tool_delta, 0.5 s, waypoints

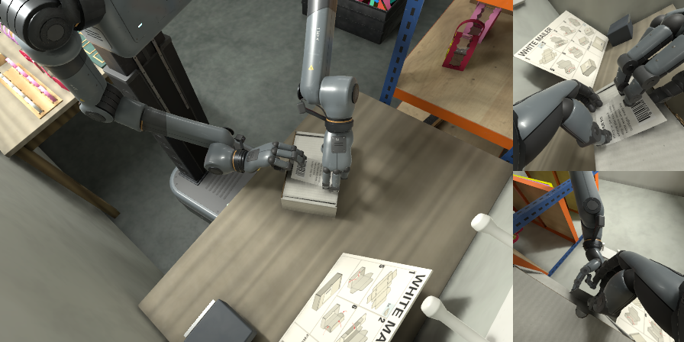R -2 756 425, 87 44 -19, 43 -90 -10, 29, tips 16 21 123, 25 67 124, 6 67 124, -13 40 66. L 79 778 397, -2 100 -1, 6 1 100, 49, tips 17 -14 124, 27 -80 125, 6 -79 124, -13 -40 66. Base. Camera 869, -13 87 47, 99 15 0

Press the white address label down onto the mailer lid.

R500491479500500500495t501504500i500500500m500500500r500500500 L499503505499500500504t499501500i500500500m500495502r500500500 B500500500
